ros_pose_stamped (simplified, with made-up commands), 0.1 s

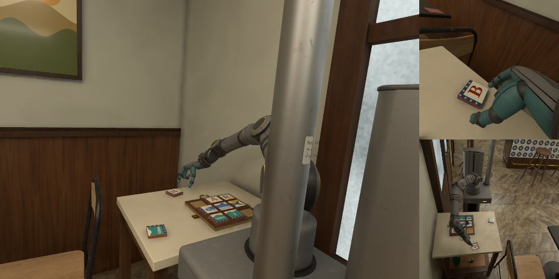R 634 -45 53, -13 42 -90, 96 29 -1, 39, tips 12 4 104, 12 75 105, 6 36 62. Base. Camera -251 393 405, 84 -52 -15, -52 -85 8
pose: {position: {x: 0.6337, y: -0.0448, z: 0.0530}, orientation: {x: -0.582, y: -0.780, z: -0.133, w: 0.185}}
gripper: {position: 0.0391}
thumb: {thumb_x: 0.0122, thumb_y: 0.0036, thumb_z: 0.1043}
index: {index_x: 0.0123, index_y: 0.0745, index_z: 0.1054}
middle: {middle_x: 0.0055, middle_y: 0.0361, middle_z: 0.0619}
base: {forward: 0.0000, left: 0.0000, turn_left: 0.000}

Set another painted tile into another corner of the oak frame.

pose: {position: {x: 0.6532, y: -0.0242, z: 0.0406}, orientation: {x: -0.568, y: -0.789, z: -0.134, w: 0.192}}
gripper: {position: 0.0396}
thumb: {thumb_x: 0.0115, thumb_y: 0.0037, thumb_z: 0.1043}
index: {index_x: 0.0123, index_y: 0.0747, index_z: 0.1054}
middle: {middle_x: 0.0056, middle_y: 0.0362, middle_z: 0.0620}
base: {forward: -0.0001, left: -0.0001, turn_left: 0.000}
